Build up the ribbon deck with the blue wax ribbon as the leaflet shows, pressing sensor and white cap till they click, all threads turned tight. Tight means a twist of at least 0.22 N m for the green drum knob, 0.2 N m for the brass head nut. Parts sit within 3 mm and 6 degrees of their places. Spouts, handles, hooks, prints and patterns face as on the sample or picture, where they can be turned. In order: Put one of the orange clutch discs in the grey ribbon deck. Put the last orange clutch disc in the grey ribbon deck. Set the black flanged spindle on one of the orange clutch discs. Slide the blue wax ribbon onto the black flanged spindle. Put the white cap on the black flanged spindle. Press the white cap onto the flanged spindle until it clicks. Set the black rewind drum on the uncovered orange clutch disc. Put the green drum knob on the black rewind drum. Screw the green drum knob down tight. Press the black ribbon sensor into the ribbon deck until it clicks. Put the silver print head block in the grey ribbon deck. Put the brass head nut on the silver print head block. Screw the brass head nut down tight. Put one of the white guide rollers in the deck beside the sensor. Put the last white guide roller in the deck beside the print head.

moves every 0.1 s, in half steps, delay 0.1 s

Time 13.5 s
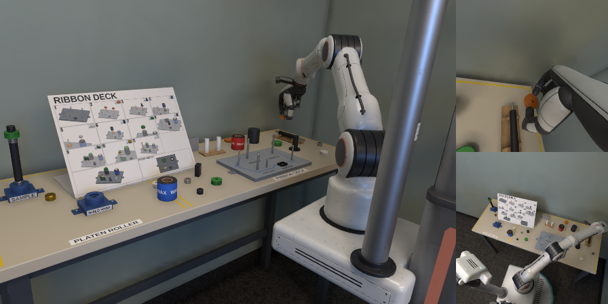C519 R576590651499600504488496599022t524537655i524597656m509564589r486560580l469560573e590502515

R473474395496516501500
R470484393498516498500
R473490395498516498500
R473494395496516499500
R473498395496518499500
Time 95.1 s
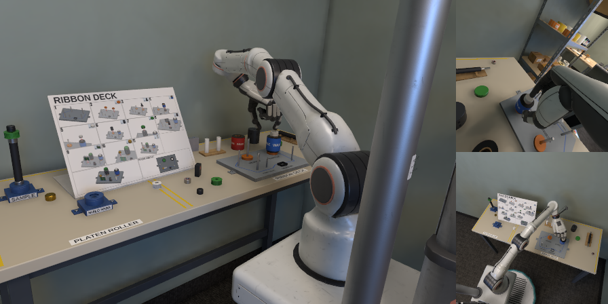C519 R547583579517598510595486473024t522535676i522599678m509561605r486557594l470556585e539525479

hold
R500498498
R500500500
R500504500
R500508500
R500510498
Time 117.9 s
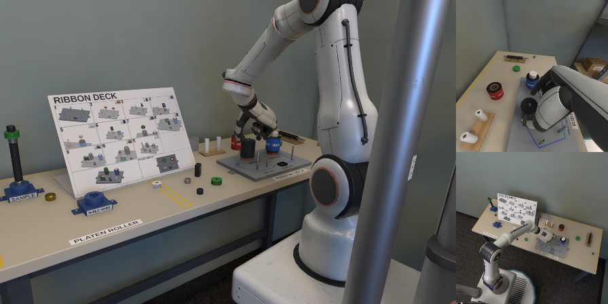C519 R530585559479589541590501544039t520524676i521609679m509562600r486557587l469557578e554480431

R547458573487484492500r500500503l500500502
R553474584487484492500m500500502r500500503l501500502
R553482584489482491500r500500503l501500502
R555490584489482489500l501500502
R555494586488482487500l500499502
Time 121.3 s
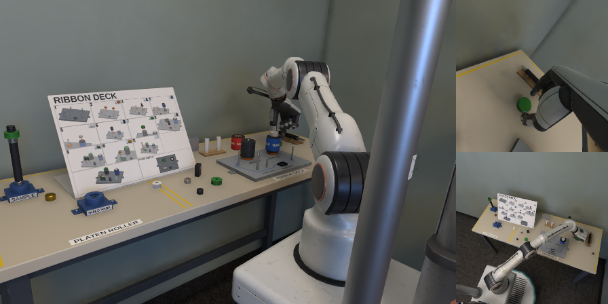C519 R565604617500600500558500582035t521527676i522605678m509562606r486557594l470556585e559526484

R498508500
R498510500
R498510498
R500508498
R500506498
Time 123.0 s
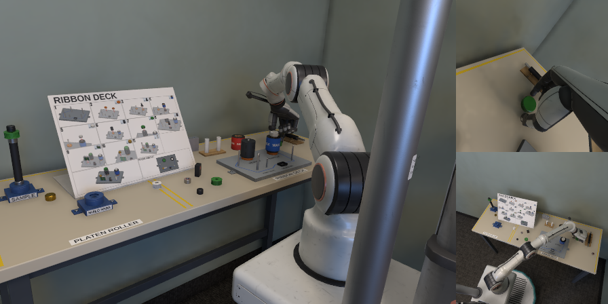C519 R565609618500600500558500582035t522527676i521605678m509562606r486557594l470556585e559528485

Rt500505500i500494500
Rt500506500i500493500
Rt500506499i500493499
Rt500505500i500493500
Rt499501499i500496499
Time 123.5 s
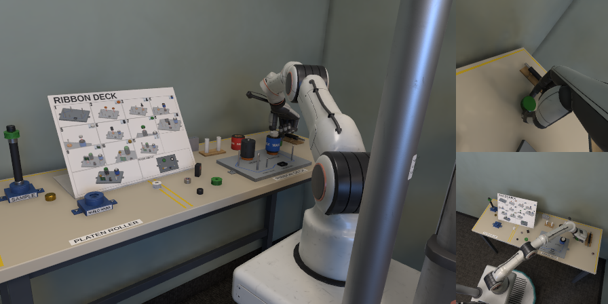C519 R565609618500600500558500582024t522534677i521598679m509562606r486557594l470556585e559528485

Rt500507498i501491498m500500498r500500498l501500498
Rt501513497i502486496m500499495r500500496l501501496
Rt501516497i502484496r500500496
Rm500500495r500500496l501501496
Ri502486497m500500495r500500496l501501497
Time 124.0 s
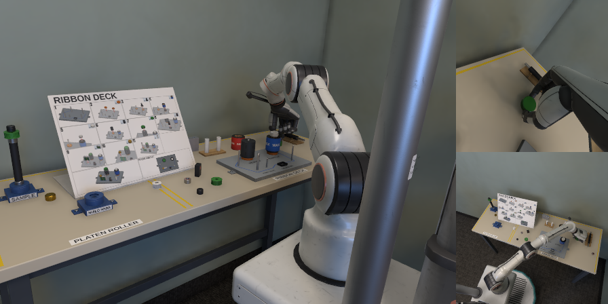C519 R565609618500600500558500582022t521535676i522596678m509561600r486557590l470557580e559528485

Rr500500496l501501497
Rt502515497m500500496r499501496l500501497
Rm500500496r499501496l500500497
R499488496m500500496r500501496l500500497
R499468496500498500500m500500496r500501496l500501497
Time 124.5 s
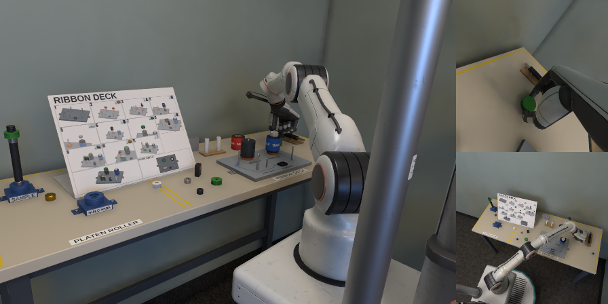C519 R565608618500600500558500582023t522535676i522596678m509561593r486558583l470558575e559527485

R497442492500496500500
R494418485500494500500m500501497r499502498l500501498
R484410472500492500500
R474410455500488500500m500502498r499502499l500501499
R464420436500486500500
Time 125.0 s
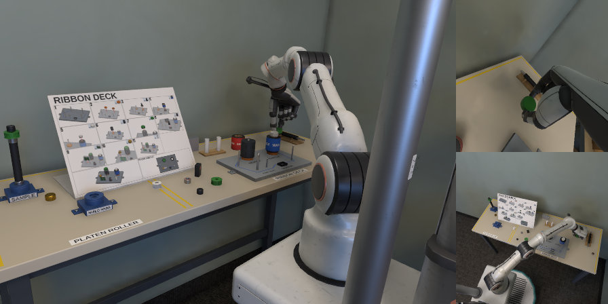C519 R561589612500600500552500585023t522535676i522596678m509563589r486560580l469559573e559514478

R458436421500486500500
R450458410498486500500
R446476404498486500500
R444486404498486500500
R444494404498486500500
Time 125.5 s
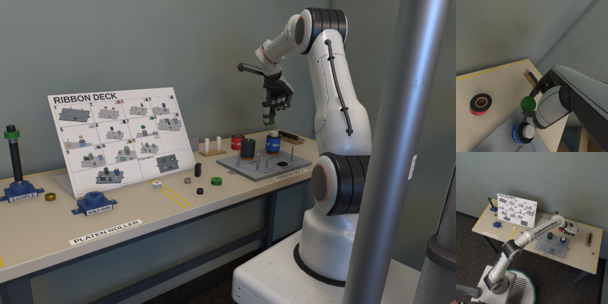C519 R548578589500600501540499592024t522535676i522596678m509564589r485560580l469560572e557492456

R446498404496486501500
R448500406496488501500
R451500413496490502500
R456502423496490502500
R464508438498492500500
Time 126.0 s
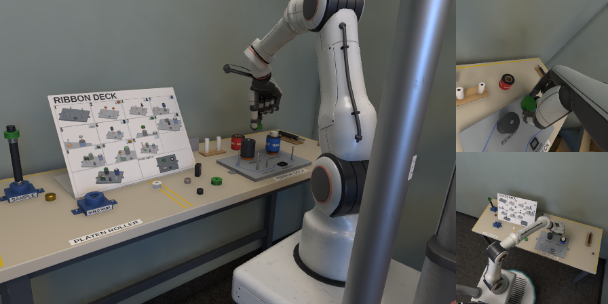C519 R534578565500600501530499596024t522535676i522596678m509564589r485560580l469560572e557481437

R472516451498494500500
R480520466
R490520483
R497516492498498500500
R499508496
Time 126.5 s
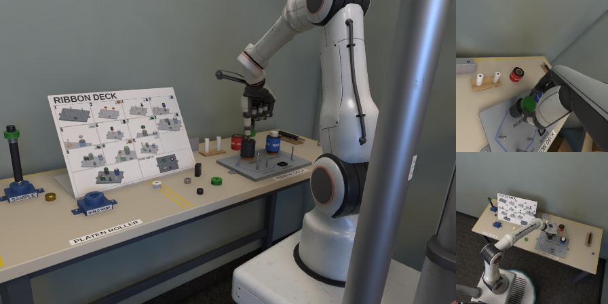C519 R529583557500600500527500596024t522535676i522596678m509564589r485560580l469560572e557480433

R500500498498500502500
hold
R502498500500500500500
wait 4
R502500500
hold
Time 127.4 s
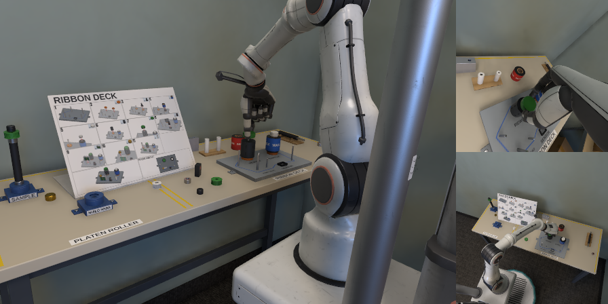C519 R529583557499600500526501596024t522535676i522596678m509564589r485560580l469560572e557480433

hold
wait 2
R500502500
R500506502
R500508500t503515497i501486497r500501499
R500506498
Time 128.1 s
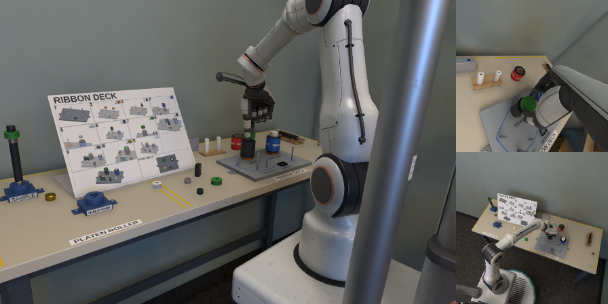C519 R529584558499600499526501596024t522535676i522596678m509564589r485560580l469560572e557480434

R500506498
R502506498
R502508498
hold
R500498498
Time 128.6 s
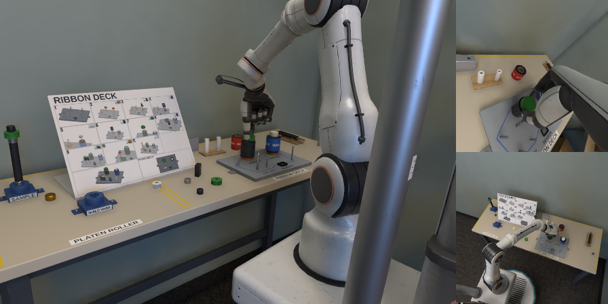C519 R529586558499600500526500596023t523535676i521596678m509564589r486561579l469560572e556481434

Rt500515497
hold
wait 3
R502500500502504500500
R502500498500526500500
R502498498500550500500
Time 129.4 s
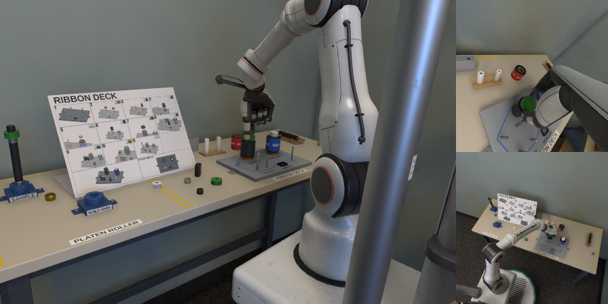C519 R529586558499600500530500595023t523535676i521596678m509564589r486561579l469560572e556481435

R500500498500562500500
R500500498500564500500
R500500498498564498500
R502500498498564498500
R500500498498564498500
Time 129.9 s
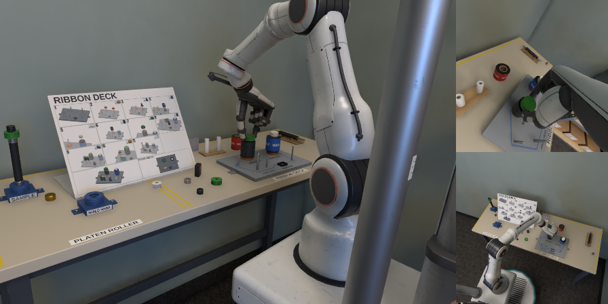C519 R529586558499600500577500564023t522535676i521596678m509564589r486561579l469560572e548487445

R500500498498560498500
R500500498498538500500t500514497i502485496
hold
hold
hold
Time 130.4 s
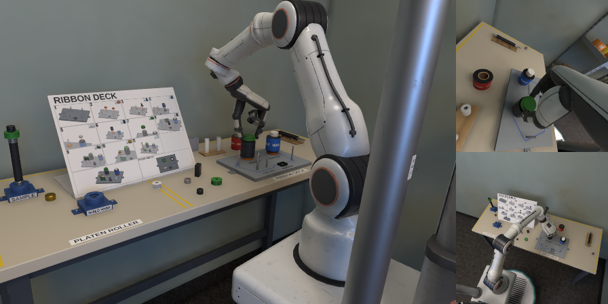C519 R529586558499600500594501534023t521535676i521596678m509564589r486561579l469560572e543492452

Rt501511498i502488498
Rt500504499i501496499
Rt500499500i500501500
Rt500498500i500501500
Rt500498500i500501500
Rt500498500i500502500
Rt500495500i500506500m500499503r500499502l500499502
Rt500492500i500510500m500499508r500496505l500500504
Ri500507500m500497510r500497509l500498505
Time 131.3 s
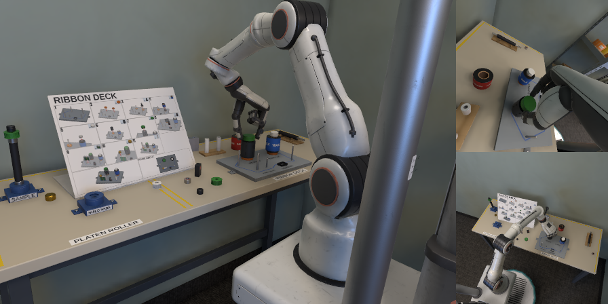C519 R529586558499600500594501534033t521529676i521604678m509563592r486559582l468559574e543492452

Rt500496500m500498510r500499506l502497508
Rm499500508r500500504l501498505
Rm499501506r500500503
R500498498r500500503l500500502
R487498494r500500503l500500502
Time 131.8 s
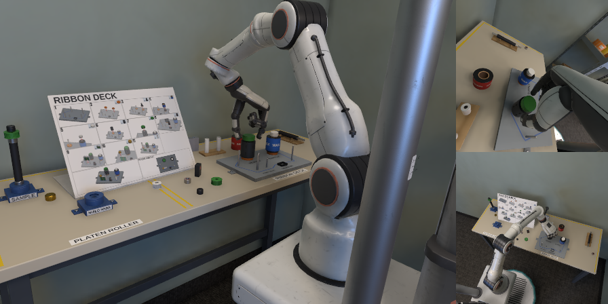C519 R528586558499600500594501534038t521525676i521608678m508561605r486557590l469557582e543492452

R474500485502500498500r500500503
R480500472502494498500r500500503l501499502
R493500461500490500500
R492498455500488502500i501493499
R481498460500488500500i501492499
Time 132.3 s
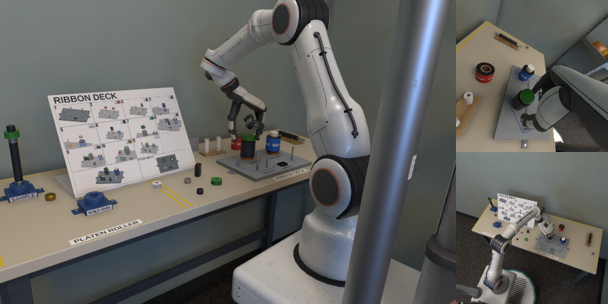C519 R525586551500600501592500539041t521525676i520613678m508562605r486557594l470556584e544489446

R472498469500488500500i501491499
R465498482498486500500i502490499
R463498497498486500500i502491500
R463498511500486500500i503493500
R471498522500484502500
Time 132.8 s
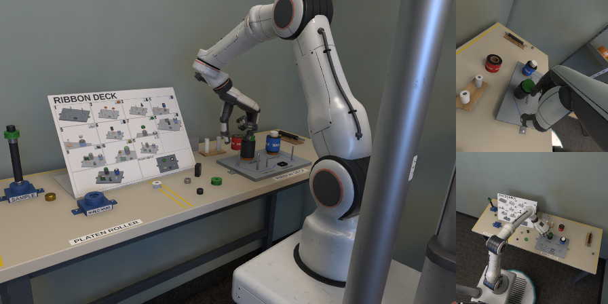C519 R516586547501600500587499549035t521525676i522602677m508561605r486557594l470556584e542488443

R479500529500484502500i501501500
R494500535500486502500i500503501
R506498535500486500500i499505501
R520498532502488500500i499506501m500500501
R529498525502488502500i499508501
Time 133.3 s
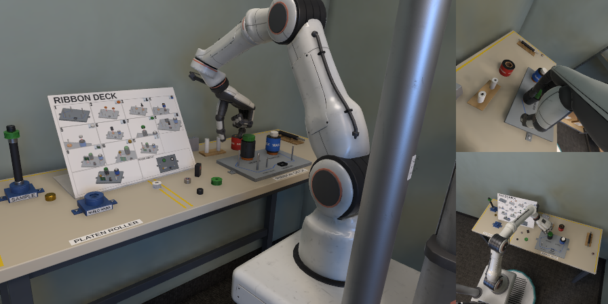C519 R515587556501600500579500561034t521525676i523601678m508561605r486557594l470556584e541490447

R540498513500488502500i498509501
R547498504500488500500i498510500
R549500488502490500500i497509500
R547500474502490500500i497504499
R536498465500490500500i497499500
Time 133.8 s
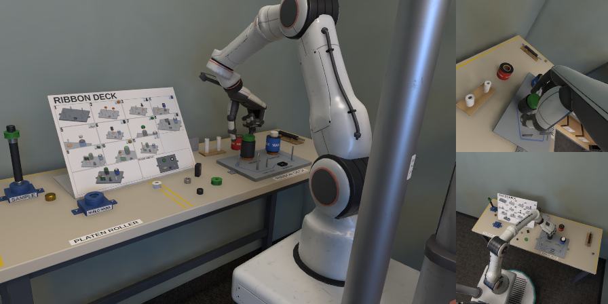C519 R525587556500600500572500569041t521525676i521615678m508561606r486557594l470556584e548485442

R525498461500490500500i498496500
R511498456500490500500i499494500
R500498456500488500500i501493500
R487498461500488498500i501492500
R476498469500488498500i502491499
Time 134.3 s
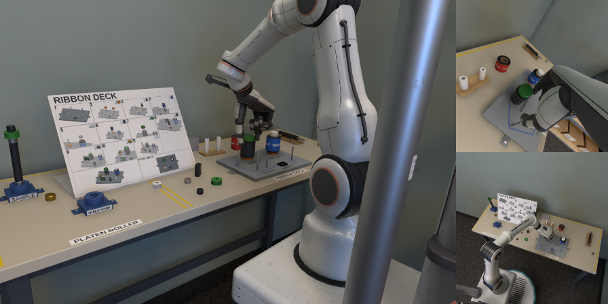C519 R527586545500600500564499577041t521525676i519613678m508561605r486557594l470556584e553480432

R467498482500488500500i502491499
R463498495500486502500i503491499
R463498509500484500500
R468498516498486500500i502500501
R481500512i501503501
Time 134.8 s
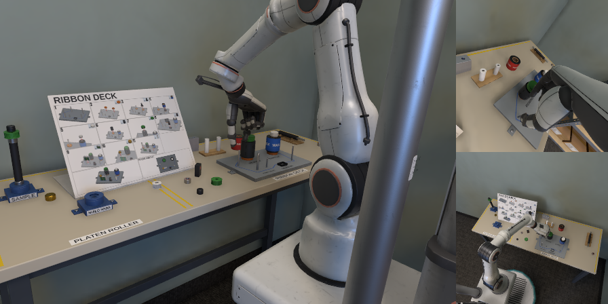C519 R518586544501600500555499583035t521525676i522601677m509561605r486557594l470556584e551480431

R495500507500496502500i500504501
Ri500505501
Ri499506501
R502498502i499507501
R500498514500496500500i499508501
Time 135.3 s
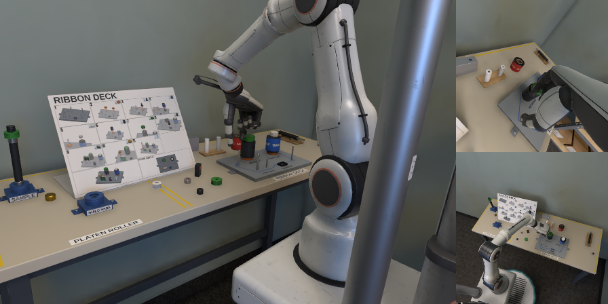C519 R517586545500600500554500584035t521525676i522603678m508561605r486557594l470556584e551480431

R498498529500490500500i499509500
R505498538500488500500i498510500
R519500536500488500500i498511500
R532498528500488500500
R541498521502490500500i498508500
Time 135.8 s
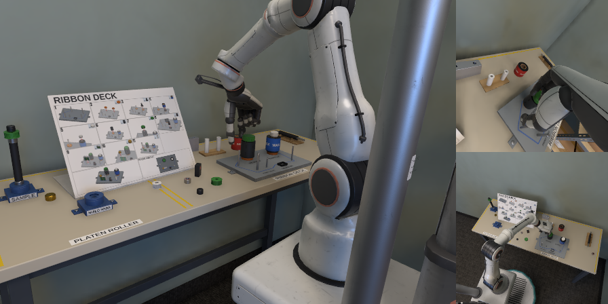C519 R518587553500600499544500590039t521525676i523609678m508561606r486557594l470556584e551482435

R549498508502490500500i497505500
R550498496502490500500
R546498484502490500500i498497500
R539500475500490500500i500495500
R528498466500488500500i501494500
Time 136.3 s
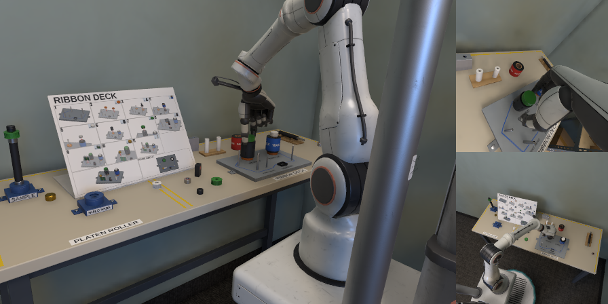C519 R530587552500600500534500594042t521525676i519615678m508561606r486557594l470556584e557479430

R515498462500488500500i501493500
R503498459500488500500i501492500
R491498463500488500500i501491500
R478498469500488500500i502491500
R467498478500486500500i503492500
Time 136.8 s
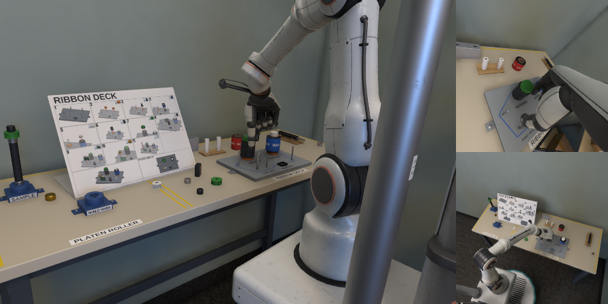C519 R531587542500600501524499597038t521525676i519608678m509561605r486557594l470556584e561477421

R461500493498486500500i503495500
R460500505498486500500
R468500516500486500500i501502500
R475500525500486502500i500504500
R486500534498488502500i500506500
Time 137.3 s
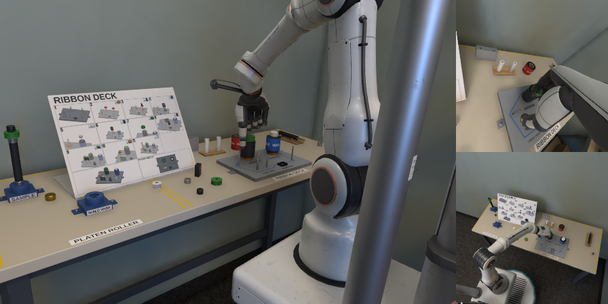C519 R522587544501600500511500599034t521525676i523601677m508561605r486557594l470556584e559477423

R499498538500488500500i499507501
R513498539500488500500i498510501
R527498535500488502500i498510501
R542498527502488502500i497510501
R550500516502490500500i497505500
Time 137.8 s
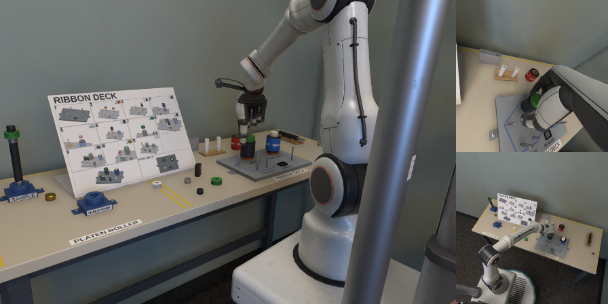C519 R525587553500600500498500600041t521525676i523613679m508561606r486557594l470556584e559479429

R551500502500490500500i497499500
R540498497502492500500i498495499
R509498511510496501500i499493499
R479502527516498502500i500493499
R477502523512500500500i501496500
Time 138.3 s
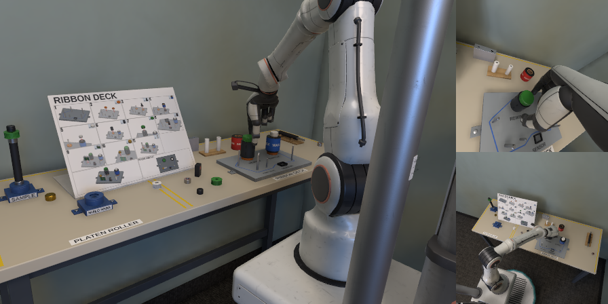C519 R530587557500600507492493599039t521525676i520610678m508561605r486557594l470556584e561479429

hold
R498496500502500502500i501499500
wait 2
Rt500503500i500498500
Rt500505500i500496500
Rt500505500
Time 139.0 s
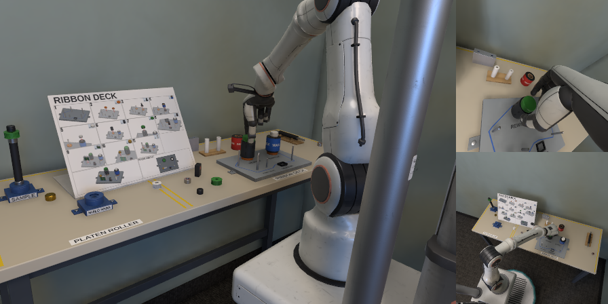C519 R529587558499600509492491599037t522526676i521608678m508561605r486557594l470556584e560479430

Rt500505500i500496500
Rt500504500i500496500
Rt500504500i500496500
Rt500504500i500496500
Rt500504500i500496500
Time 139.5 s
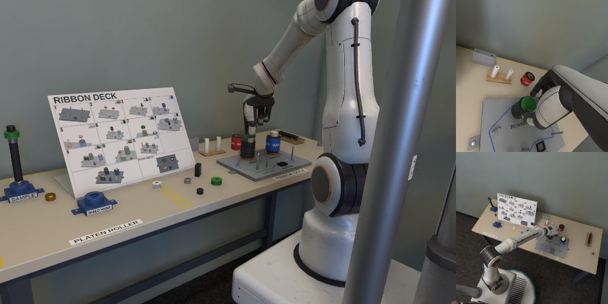C519 R529587558499600509492491599027t521533677i522602678m508561605r486557594l470556584e560479430

Rt500499500i500496500
Ri500496500
Ri499496500
Ri499496500
Rt500503500i500498500
Rt501509498i501493498m500501497r500500497l500500498
Rt501514497i502487497m500499495r500500496l501500496
Rt501514497i502486497m500500495r500500496l501501496
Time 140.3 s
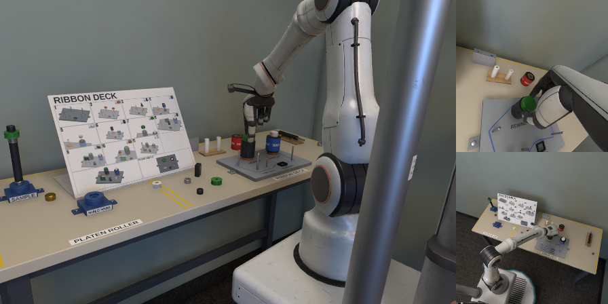C519 R529587558499600509492491599023t522535676i522597678m509562603r486557591l470556582e560479430

Rt501514497m500500495r500500496l501501496
Ri501486497m500500495r500500496l501501497
Rm500500496r500501496l501501497
Rm500500496r500501496l500501497
Rm500500496r500501496l500501497
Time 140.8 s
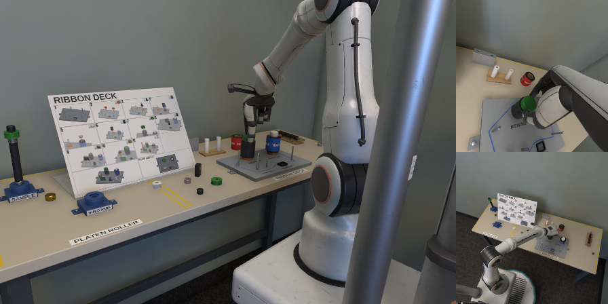C519 R529587558499600509492491599022t521535676i522597678m509562595r486558585l470558576e560479430

R502498498500502500500t501518496i502482495m500500496r500501496l500501497
R502498498500514500500t503530492i504471491m500501497
R500498498500528500500t504538488i506463487m500502498r499502498l500501498
R500498498500534500500m500502498r499502498
R500498498500536500500t504538487i506462486
